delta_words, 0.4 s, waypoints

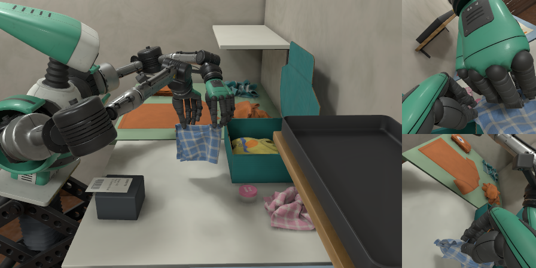R -53 421 1061, 6 100 3, 12 -4 99, 0, tips 13 37 125, 21 51 126, 4 52 127, -13 49 123, -28 49 109. L 45 423 1062, 5 97 -24, -26 25 93, 0, tips 16 -38 125, 22 -51 126, 1 -51 126, -13 -47 122, -27 -49 109. Base. Camera 1418, 0 40 92, 100 0 0

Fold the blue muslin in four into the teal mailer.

R right 19 up 8 near 55 tipaway 0t507541476i497479489m501485491r500498499l500500500 L right 20 up 9 near 50 tipnear 7 ccw 4 tipright 2t505458477i496524488m503513493 B500500500
